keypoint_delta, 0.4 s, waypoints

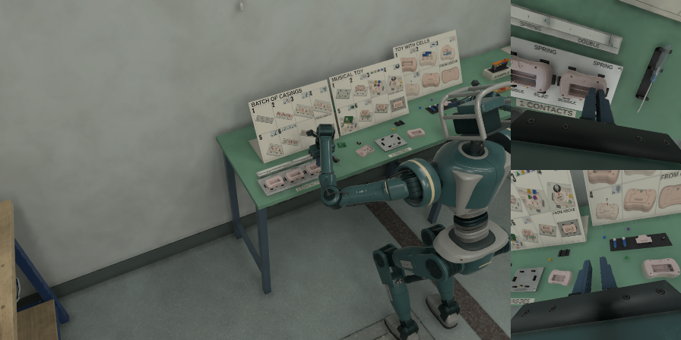R 888 1269 1762, -44 56 70, 85 1 53, 16. L 221 1381 1499, -6 99 11, 90 0 43, 4. Base. Camera 2242, -4 68 73, 100 6 0

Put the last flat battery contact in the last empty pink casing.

R500500500 L500501500496501498504501502 B500500500
